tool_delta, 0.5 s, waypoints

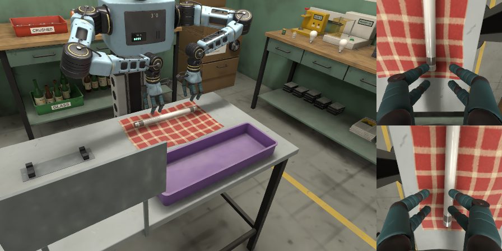R -121 611 1022, 1 100 0, 55 0 -84, 34, tips 19 -25 131, 19 25 131, -19 25 131, -19 -25 131. L 55 593 1132, 1 100 0, -54 0 84, 36, tips 19 26 131, 19 -26 131, -19 -26 131, -19 26 131. Base. Camera 673, 4 56 83, 100 -6 0

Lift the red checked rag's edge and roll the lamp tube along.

R448476501501499500502t500499500i500501500m500502500r500499500 L552529518500501500499t500500500i500500500m500500500r500500500 B500500500
